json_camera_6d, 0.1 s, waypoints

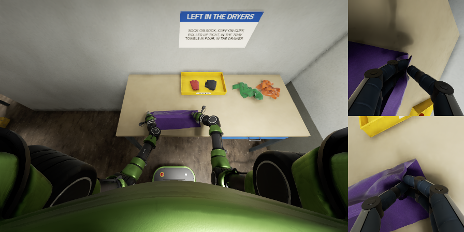R 178 -14 1013, -3 -17 98, 95 29 8, 0, tips 0 -5 146, 12 5 147, -12 5 147. L -193 6 1002, -22 -20 95, -26 -93 -25, 0, tips 0 10 147, 12 -4 147, -12 -7 148. Base. Head 0 63. Camera 1813, 0 -45 -89
{"right": {"position": [0.178, -0.014, 1.013], "rotation": [0.298, -0.942, -0.156, 0.954, 0.288, 0.083], "gripper": 0.000, "thumb": [0.000, -0.005, 0.146], "index": [0.012, 0.005, 0.147], "middle": [-0.012, 0.005, 0.147]}, "left": {"position": [-0.193, 0.006, 1.002], "rotation": [-0.938, 0.309, -0.155, -0.265, -0.931, -0.253], "gripper": 0.000, "thumb": [0.000, 0.010, 0.147], "index": [0.012, -0.004, 0.147], "middle": [-0.012, -0.007, 0.148]}, "base": [0.000, 0.000, 0.000], "head": [0.000, 1.100]}

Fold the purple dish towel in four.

{"right": {"position": [0.178, 0.003, 1.015], "rotation": [0.300, -0.942, -0.150, 0.953, 0.290, 0.083], "gripper": 0.000, "thumb": [0.000, 0.019, 0.132], "index": [0.012, -0.015, 0.137], "middle": [-0.012, -0.015, 0.137]}, "left": {"position": [-0.193, 0.025, 1.002], "rotation": [-0.938, 0.309, -0.154, -0.265, -0.931, -0.253], "gripper": 0.000, "thumb": [0.000, -0.017, 0.131], "index": [0.012, 0.016, 0.136], "middle": [-0.012, 0.016, 0.136]}, "base": [0.000, 0.000, 0.000], "head": [0.001, 1.099]}
